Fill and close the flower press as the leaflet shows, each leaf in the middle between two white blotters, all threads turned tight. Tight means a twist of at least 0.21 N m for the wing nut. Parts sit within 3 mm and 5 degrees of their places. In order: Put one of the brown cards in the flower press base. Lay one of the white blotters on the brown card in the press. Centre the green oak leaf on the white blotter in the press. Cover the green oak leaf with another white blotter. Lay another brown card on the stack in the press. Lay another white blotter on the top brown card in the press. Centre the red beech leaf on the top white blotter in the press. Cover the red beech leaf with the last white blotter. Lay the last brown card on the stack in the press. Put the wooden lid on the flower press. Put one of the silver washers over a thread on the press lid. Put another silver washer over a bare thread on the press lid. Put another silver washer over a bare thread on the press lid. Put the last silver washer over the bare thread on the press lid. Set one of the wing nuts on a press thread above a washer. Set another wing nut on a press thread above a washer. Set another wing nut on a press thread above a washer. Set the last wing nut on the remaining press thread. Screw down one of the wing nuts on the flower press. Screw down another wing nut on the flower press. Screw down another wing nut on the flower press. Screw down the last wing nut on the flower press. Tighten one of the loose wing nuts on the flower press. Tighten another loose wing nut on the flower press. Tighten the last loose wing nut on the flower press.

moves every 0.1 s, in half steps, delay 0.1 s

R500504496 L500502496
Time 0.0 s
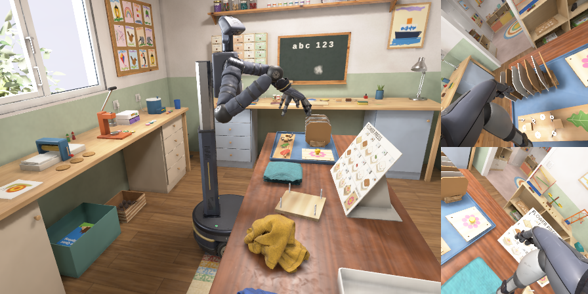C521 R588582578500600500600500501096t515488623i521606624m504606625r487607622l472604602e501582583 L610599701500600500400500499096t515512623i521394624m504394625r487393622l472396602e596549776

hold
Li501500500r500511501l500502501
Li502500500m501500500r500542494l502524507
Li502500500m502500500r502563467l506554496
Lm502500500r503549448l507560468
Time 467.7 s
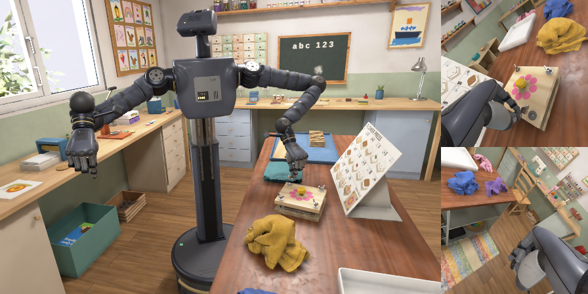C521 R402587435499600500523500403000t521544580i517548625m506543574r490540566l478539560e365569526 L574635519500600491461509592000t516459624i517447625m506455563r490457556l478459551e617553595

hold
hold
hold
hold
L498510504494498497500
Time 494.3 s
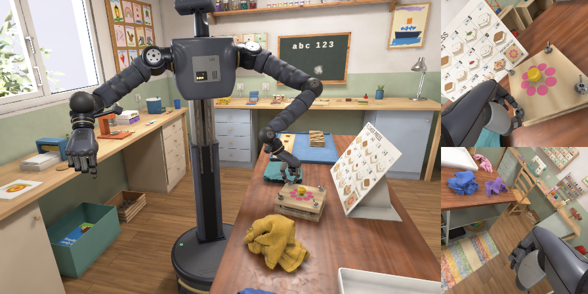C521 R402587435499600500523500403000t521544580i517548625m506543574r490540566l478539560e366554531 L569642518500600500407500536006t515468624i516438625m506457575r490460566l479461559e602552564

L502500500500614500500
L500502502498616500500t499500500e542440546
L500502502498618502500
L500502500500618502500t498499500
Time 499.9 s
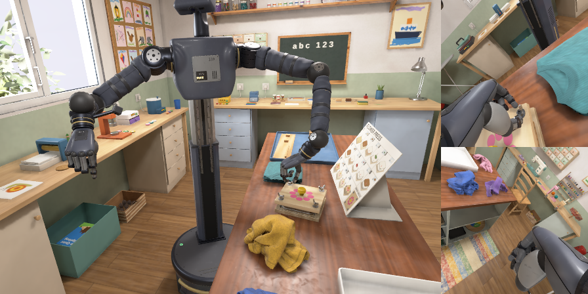C521 R402587435500600500523500403000t521544580i517548625m506543574r490540566l478539560e366553531 L569640518500600500599500485009t513470624i515437625m506457575r490460566l479461559e606535557

L500480498498384500500t502500500
L500482498498384500500t502498500i500501501
L498488498498384502500t501495499i500502500m500500499
L498496498498384502500t501498500i500501500e506470503
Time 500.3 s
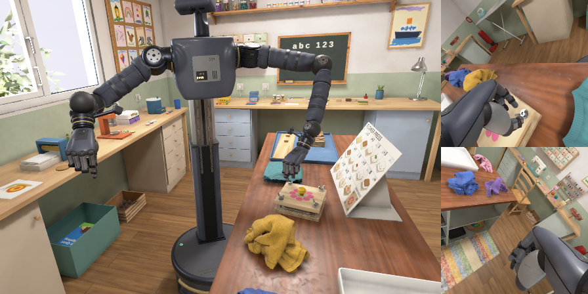C521 R402587435500600500523500403000t521544580i517548625m506543574r490540566l478539560e366553531 L569636518501600500577499564008t515470624i516437625m506457575r490460566l479461559e614528572

L500500498498384502500e503502510
L504504502500384500500t500501500e503540532
L506506505502384498500e495562528
L505506507502386498500
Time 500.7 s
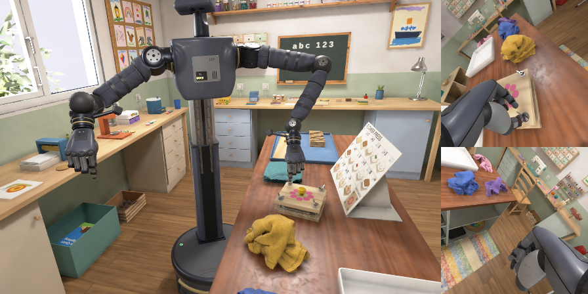C521 R402587435500600500523500403000t521544580i517548625m506543574r490540566l478539560e366554531 L569636517499600499502501600006t515468624i516438625m506457574r490460566l479461559e615529575

L502504502500386498500
L500502498500384498500e465556448
L498504500500384500500
L498506500500394498500e457550448
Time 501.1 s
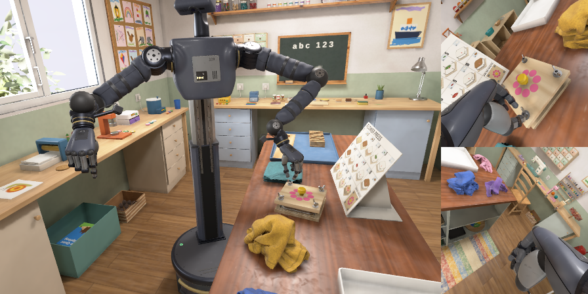C521 R402587435499600500523500403000t521544580i517548625m506543574r490540566l478539560e366554531 L570636518499600499426500567007t515469624i516438625m506457574r490460566l479461559e610542571

L498526502502432498500
L498540500
L500532500
L500514500500500500500
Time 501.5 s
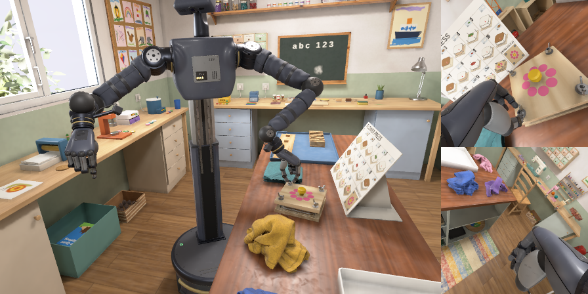C521 R402587435499600500523500403000t521544580i517548625m506543574r490540566l478539560e366554531 L570641518500600500405500533007t515469624i516438625m506457574r490460566l479461559e602551564

hold
hold
L502504498500548500500
L502504498500594500500e539452532
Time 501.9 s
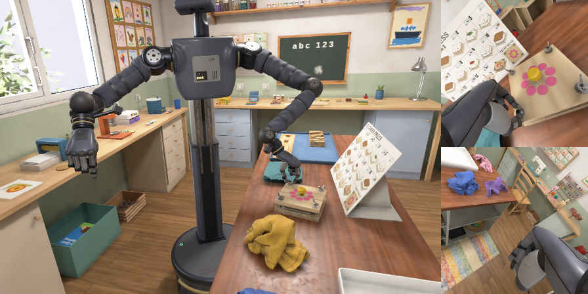C521 R402587435499600500523500403000t521544580i517548625m506543574r490540566l478539560e366554531 L569642518500600500407500536007t515469624i516438625m506457574r490460566l479461559e602552564

L502502500500614500500
L500502500500616502500e542440546
L500502500500618502500t499495499i500505499m500500499r500499499l500500499
L500502500500618502500t500493498i501507498m500500497r500500497l501500497
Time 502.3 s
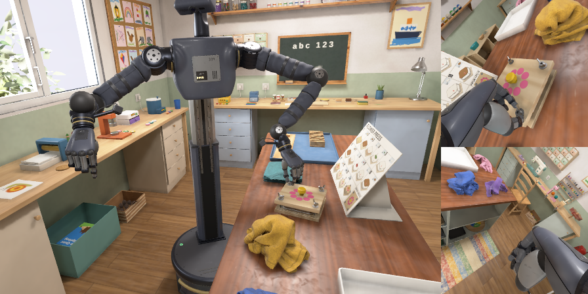C521 R402586435499600500523500403000t521544580i517548625m506543574r490540566l478539560e366553531 L570642518500600500463500593007t516469624i516437625m506457574r490460566l479461559e610542571

L500502500500616500500m500500497
L500500500498616502500t499495499i500504499m500500497r500500497l501500497
L500500500498618502500m500500497r500500497
L500500500500618502500m500500497r500500497l500499498
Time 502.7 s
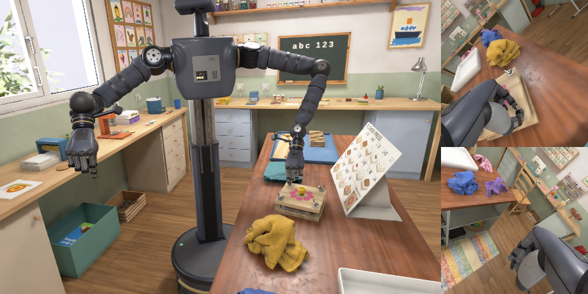C521 R402587435499600500523500403000t521544580i517548625m506543574r490540566l478539560e366553531 L569642518500600500545500589004t516467624i516441625m506456570r490460562l479461556e614533576

L500502500502618500500t499497499i500501499m500500497r500499498e487492452
L500502500502616500500t499499500i500500499m500500499
L502502502502616500500i500499501r499499500l500500501
L500500500502616502500i500500501m500500502r499500501e464518436
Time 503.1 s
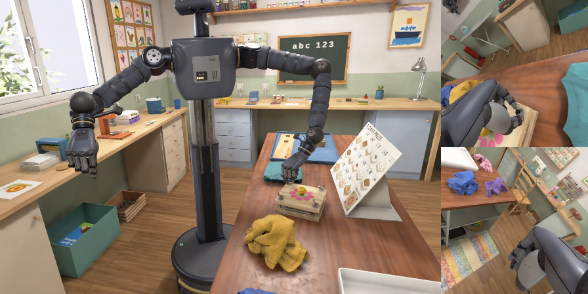C521 R402587435499600500523500403000t521544580i517548625m506543574r490540566l478539560e366554531 L569642518500600499597500525004t517467624i516440624m506456568r491459560l479460554e611532567

L500502500502618500500t498498499i500502499m500500501
L502502502502610500500t498499499i500502499m500500501
L502502500502570500500t499498500m500500501r500500501
L500502498500518500500i500501500
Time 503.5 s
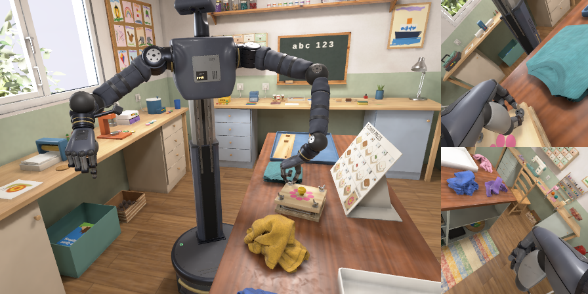C521 R402587435499600500523500403000t521544580i517548625m506543574r490540566l478539560e366553531 L569642518499600500585500448004t516467624i516439625m506456569r490460561l479460555e602536553

L500498500500458500500t500499500
L502494500500410500500t500501500i500499500m500500499r500500499
L502488500500390500500t500502500
L502484500500384500500t500503500i500498500m500500501r500500501l500500501
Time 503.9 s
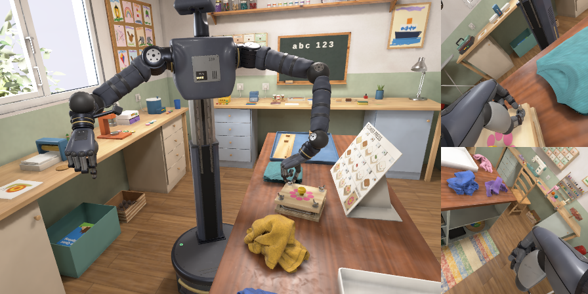C521 R402587435500600500523500403000t521544580i517548625m506543574r490540566l478539560e366553531 L569641518500600500599500484004t517467624i516439625m506456569r490460561l479460556e605535557

L500480498500384500500t499503500i500498500m500500502r500500502l500500502
L500482498498384500500t499500500i500499501m500500502r500500503
L498488498498384502500t499499500m500500502l500500502
L500496498498384502500t499499500m500500502r500500502e506470503
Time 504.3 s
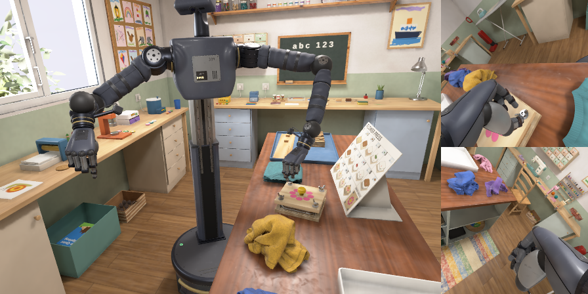C521 R402587435500600500523500403000t521544580i517548625m506543574r490540566l478539560e366553531 L569637518500600500577499564008t516469624i516437625m506456571r490460564l478460557e614528572

L502500498498384502500m500500502r500500502e503504512
L504506502500384500500m500500502l501500501e503542534
L506506505502384498500e495564530
L505504507502384498500
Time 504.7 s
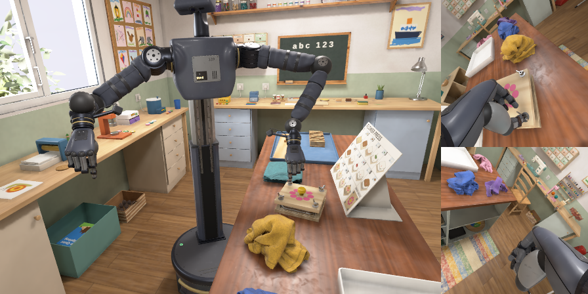C521 R402587435500600500523500403000t521544580i517548625m506543574r490540566l478539560e366553531 L569636517499600499502501600007t515469624i516438626m507457573r490460566l479460559e614529576

L502504502500386498500l500501501
L500504500500386498500e465556448
L498504500502384498500
L498506500500392498500e457550448
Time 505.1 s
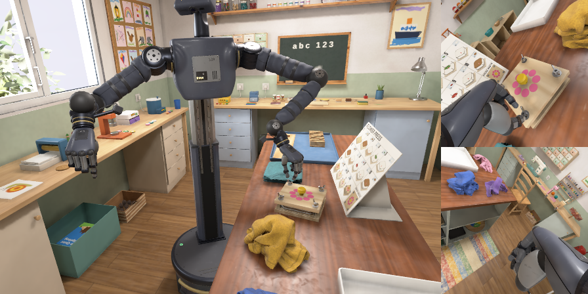C521 R402587435499600500523500403000t521544580i517548625m506543574r490540566l478539560e366554531 L570636518500600500427500568007t515469624i516438626m507456574r490460566l479461560e610542572

L498526502500432498500
L500542500500482500500
L502534498502542500500
L502514498500590500500e533460529
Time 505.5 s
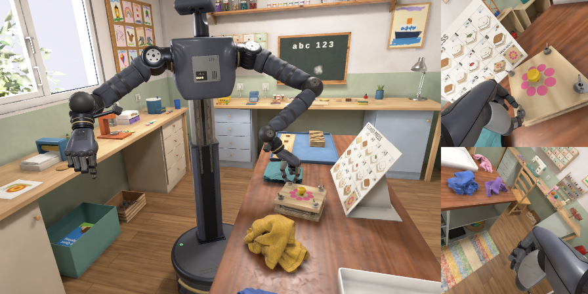C521 R402587435499600500523500403000t521544580i517548625m506543574r490540566l478539560e366553531 L570642518500600500408500538007t515469624i516438626m507456574r490460566l478461560e603551565

L500502500500612500500e544442541
L500500500500616500500
L500502500500616502500e536442544
L500502500500618502500t498499500i499501499
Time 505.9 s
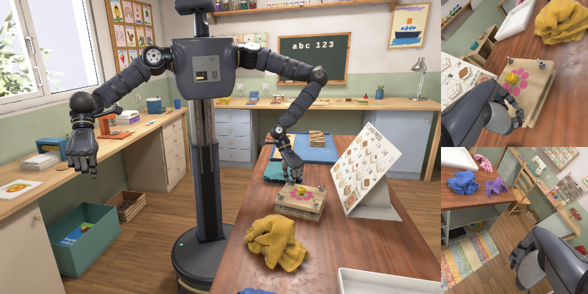C521 R402587435500600500523500403000t521544580i517548625m506543574r490540566l478539560e366554531 L569642518501600500463500593008t516469624i516437626m507456574r490460566l478461560e610542572

L500502500500618502500
L500502500500618502500
L500500500498616502500
L500500500498616502500t498499500
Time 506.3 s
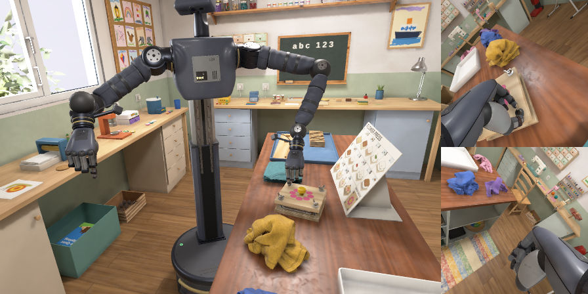C521 R402587435500600500523500403000t521544580i517548625m506543574r490540566l478539560e366554531 L569642518500600500554500584008t516469625i515437625m507456574r490460566l478461560e614532575

L502502500500618500500
L502502500502618500500t498499499i500501500e479506448
L502502500502616500500i500502500
L502502500502616500500t497499499
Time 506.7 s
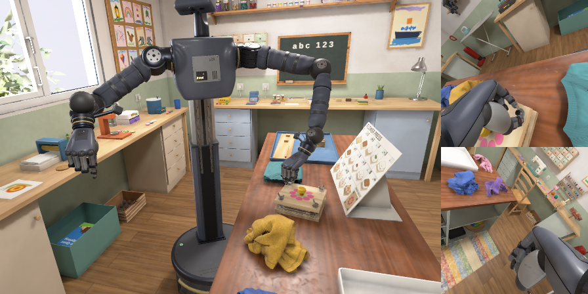C521 R402587435499600500523500403000t521544580i517548625m506543574r490540566l478539560e366554531 L569642518500600500597500525007t515469624i515437625m507456574r490460566l478461560e611532567

L500500498500618500500e457518427
L500500498500610500500
L502502498502570500500
hold
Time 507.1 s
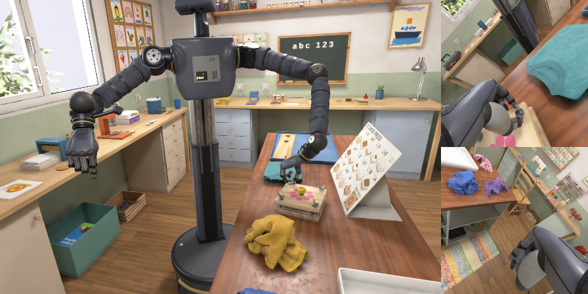C521 R402587435499600500523500403000t521544580i517548625m506543574r490540566l478539560e366554531 L569642518500600499586500448007t515469624i515438626m507456574r490460566l478461560e603536553

hold
L500502500
Lt499499500
hold
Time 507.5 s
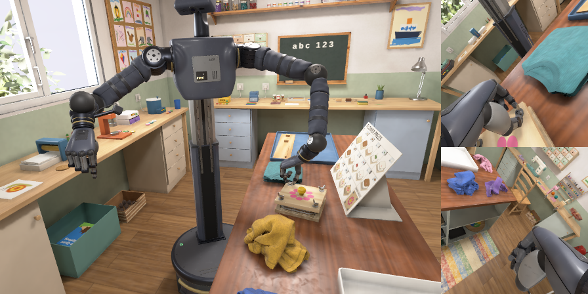C521 R402586435499600500523500403000t521544580i517548625m506543574r490540566l478539560e366554531 L569642518500600500583500444007t514469624i515438626m507456574r490460566l478461560e601536551

hold
Li500501499
hold
hold
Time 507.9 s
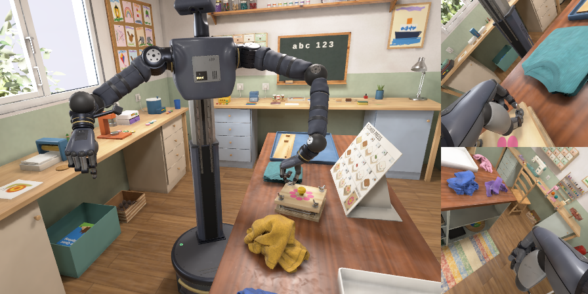C521 R402587435499600500523500403000t521544580i517548625m506543574r490540566l478539560e366554531 L569642518500600500583500444007t515469624i515438625m507456574r490460566l478461560e601536551

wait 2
Lt500498500i500501500
hold
Lt499500500i500499500
L500492500t499501500
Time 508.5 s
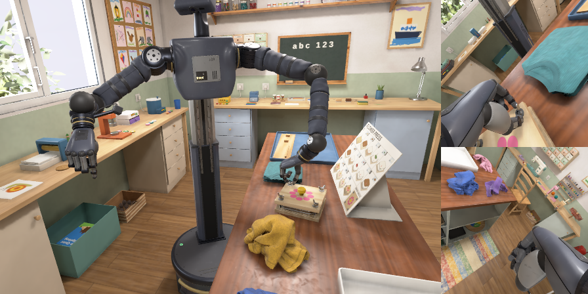C521 R402587435499600500523500403000t521544580i517548625m506543574r490540566l478539560e366554531 L569642518500600500583500444007t515469625i515438625m507456574r490460566l478461560e601536551

L500476500i499498500
L502462500
L502454500t500498499i500499500
L502450500t501496499i500502500l500500499
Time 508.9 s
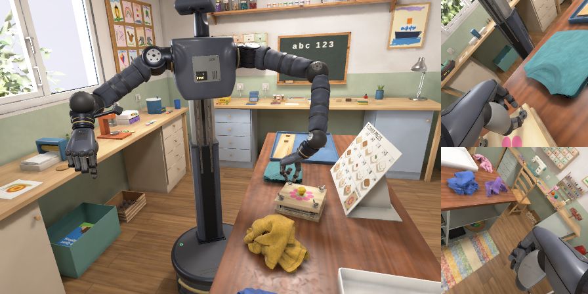C521 R402587435499600500523500403000t521544580i517548625m506543574r490540566l478539560e366554531 L569637518500600500583500444009t514470625i515437625m507456574r490460566l478461560e603533552

L500448500t501492498i501506499m500500498r500500498l501499498
L500454500t500499500i500501500m499500500r500500499l501500500
L502466500t500503501m500500501r500500501
L502480500l500500501
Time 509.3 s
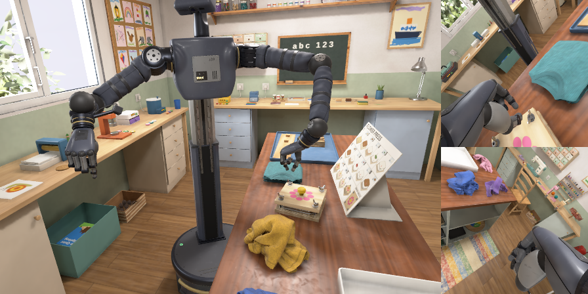C521 R402587435499600500523500403000t521544580i517548625m506543574r490540566l478539560e366554531 L569626518500600500583500444001t515464623i516440625m506456573r490460565l479461559e606525555

hold
hold
hold
B500500494
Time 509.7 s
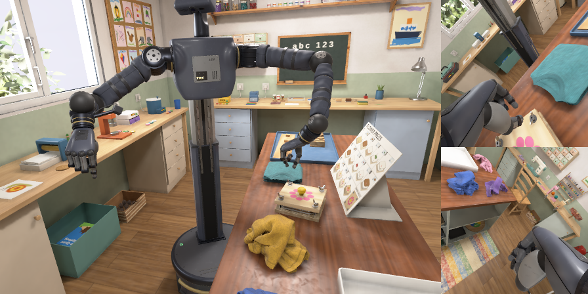C521 R402587435499600500523500403000t521544580i517548625m506543574r490540566l478539560e366554531 L569623518500600500583500444006t515468624i515438625m507456574r490460566l479461560e607524556

B500500479
R498502502 L500502500500502500500 B500500461
L496502498 B500500449
B500500449
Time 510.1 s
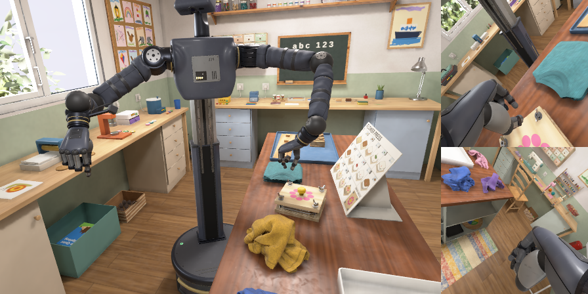C521 R393586440499600500517500402000t521544580i517548625m506543574r490540566l478539560e362553538 L565623513500600500579500439006t515468624i515438625m507456574r490460566l479461560e604524548

B500500460
B500500479
L508504501
R512498497 L510504501
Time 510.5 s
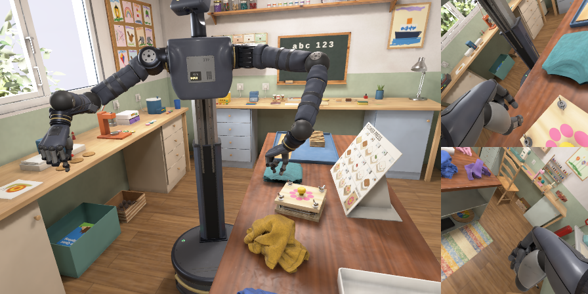C521 R373587451500600500506500400000t521544580i517548625m506543574r490540566l478539560e355553552 L552623503500600500571500430006t515468624i515438625m507456574r490460566l479461560e597524533

R511500495
hold
hold
hold
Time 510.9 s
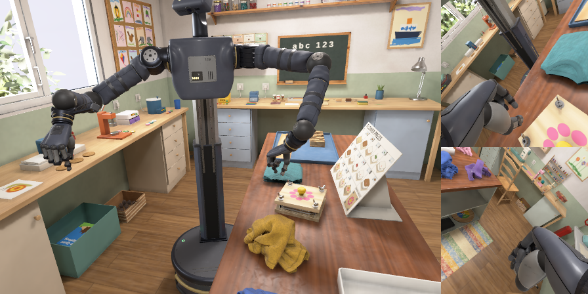C521 R375586450499600500506500400000t521544580i517548625m506543574r490540566l478539560e356554551 L554623504500600500572500430006t515468624i515438625m507456574r490460566l479461560e597524534

hold
hold
hold
L514506497498486500500e518504524
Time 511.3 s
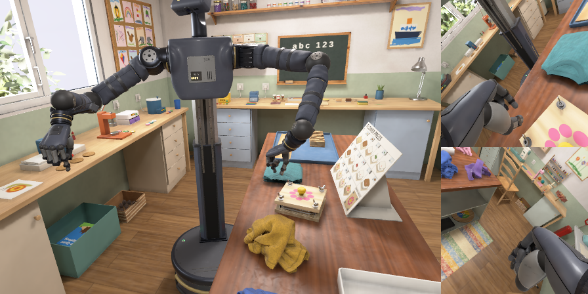C521 R374587451500600500506500400000t521544580i517548625m506543574r490540566l478539560e356553551 L553623504500600500572500430006t515468624i515438625m507456574r490460566l479461560e597524534

L528508499496468500500e534508546
L546510501496444500500
L558510500494428499500
L570512499490416499500
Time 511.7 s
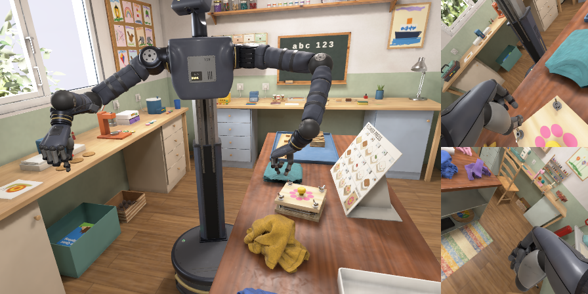C521 R375587450500600500506500400000t521544580i517548625m506543574r490540566l478539560e356554551 L559624503501600498586499448006t515468624i515438625m507456574r490460566l479461560e603525542

L574514499490410499500
L575514497490408499500
L573514497490408497500
L573514497490408497500
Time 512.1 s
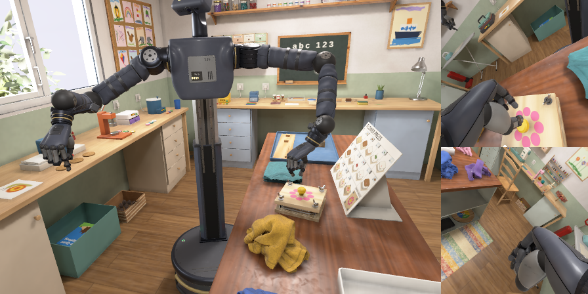C521 R375586451499600500506500400000t521544580i517548625m506543574r490540566l478539560e356553551 L574626503505600494599496511006t515468624i515438625m507456574r490460566l479461560e612524560

L573514497490410497500
L566514498490416499500
L560512498490426499500
L551514497492438497500
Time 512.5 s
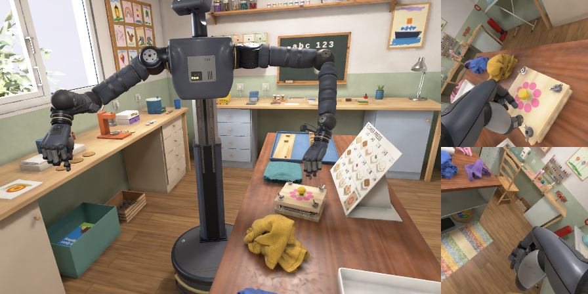C521 R375587451500600500506500400000t521544580i517548625m506543574r490540566l478539560e356553551 L589628502511599493572497570006t515468624i515438625m507456574r490460566l479461560e615522572

L539518494494450497500
L527526495496468498500e497502490
L516534500498484498500e498524500
L510528505
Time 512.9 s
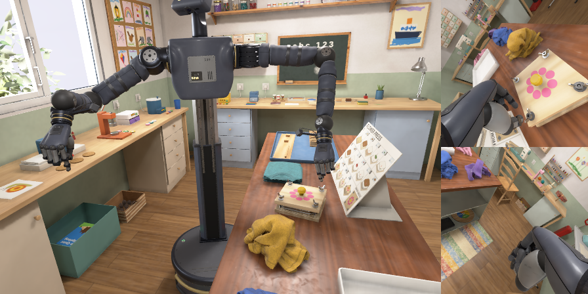C521 R375587450499600500506500400000t521544580i517548625m506543574r490540566l478539560e356554551 L597631501515599493541500591006t515468624i515438625m507456574r490460566l479461560e615520570

L502512500500500500500
hold
hold
hold
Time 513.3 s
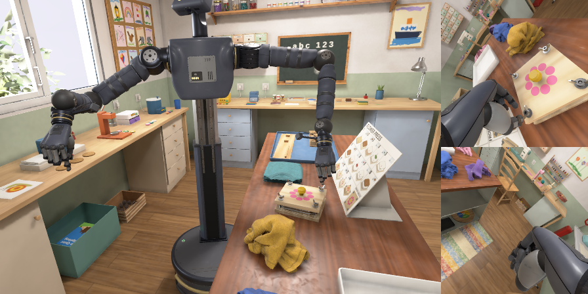C521 R375586451499600500506500400000t521544580i517548625m506543574r490540566l478539560e356554551 L598634502515599494539500592006t515468624i515438625m507456574r490460566l479461560e615522570

L502504498
Le502504516
hold
Le502506518
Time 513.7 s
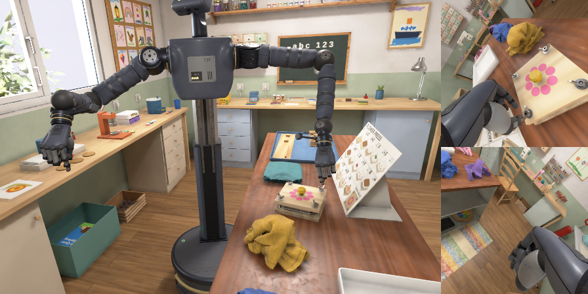C521 R375587451499600500506500400000t521544580i517548625m506543574r490540566l478539560e356554551 L598634501515599494539500592006t515468624i515438625m507456574r490460566l479461560e615523571

hold
Le501508512
hold
Le501508512
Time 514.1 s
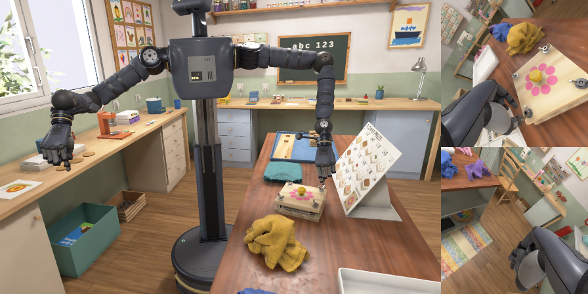C521 R375587451499600500506500400000t521544580i517548625m506543574r490540566l478539560e356553551 L598634501515599494539500592006t515468624i515438625m507456574r490460566l479461560e615525573

hold
Le501506512
hold
Le501508514
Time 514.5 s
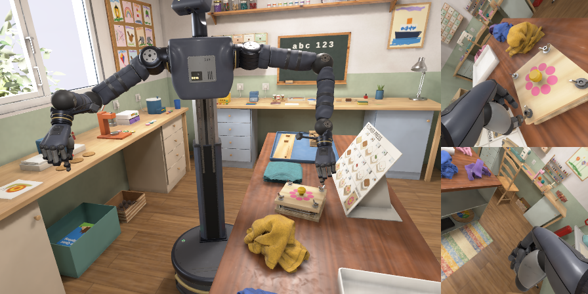C521 R375587451499600500506500400000t521544580i517548625m506543574r490540566l478539560e356553551 L598634501515599493539500592006t515468624i515438625m507456574r490460566l479461560e615527575

hold
Le500510518
hold
Le500510518
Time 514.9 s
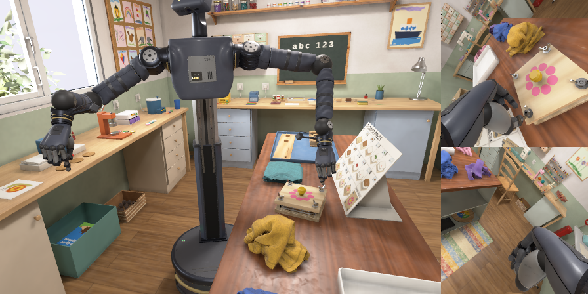C521 R375587451499600500506500400000t521544580i517548625m506543574r490540566l478539560e356553551 L598634501515599493539500592006t515468624i515438625m507456574r490460566l479461560e615529578

Le500510522
hold
hold
hold
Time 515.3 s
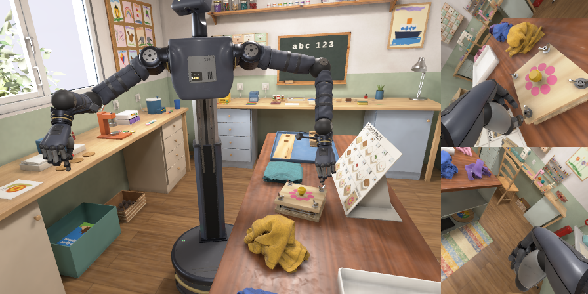C521 R375586451499600500506500400000t521544580i517548625m506543574r490540566l478539560e356553551 L598634502515599494539500592006t515468624i515438625m507456574r490460566l479461560e615531581

hold
Le499504506
hold
Le499510514
hold
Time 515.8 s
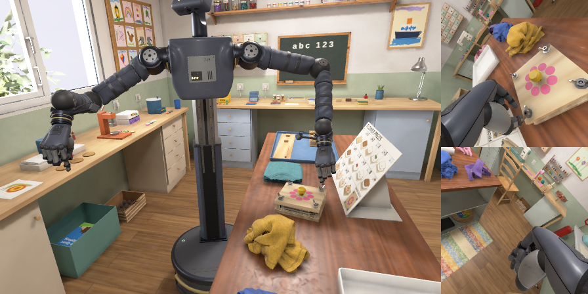C521 R375587451499600500506500400000t521544580i517548625m506543574r490540566l478539560e356553551 L598635502515599494539500592006t515468624i515438625m507456574r490460566l479461560e615532582

Le498510516
Le498512520
Le496516520
Le496514518
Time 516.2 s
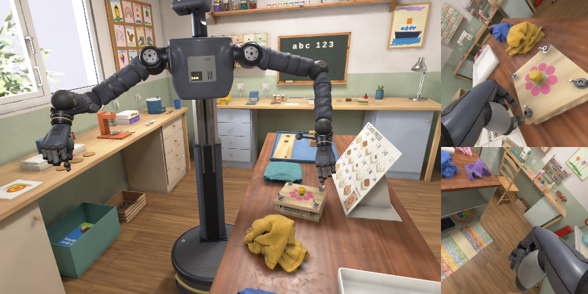C521 R375587451499600500506500400000t521544580i517548625m506543574r490540566l478539560e356554551 L598634502515599494539500592006t515468624i515438625m507456574r490460566l479461560e614535585

Le496514518
Le494520520
Le492524523
Le490528525
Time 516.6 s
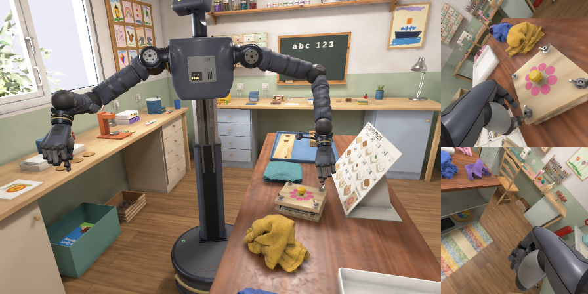C521 R375587451499600500506500400000t521544580i517548625m506543574r490540566l478539560e356554551 L598634502515599493539500592006t515468624i515438625m507456574r490460566l479461560e613540589

Le490524521
hold
hold
L500506500
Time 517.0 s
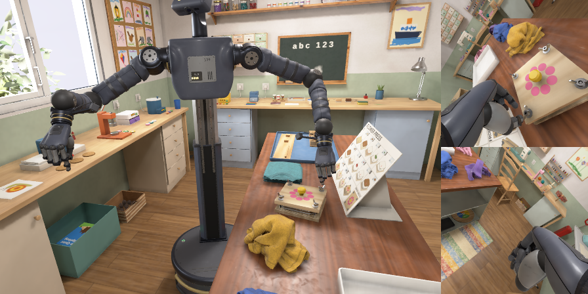C521 R375586451499600500506500400000t521544580i517548625m506543574r490540566l478539560e356554551 L598634502515599493539500592006t515468624i515438625m507456574r490460566l479461560e611545592

L498518498
L498530498
L498532498
L500530498500502500500
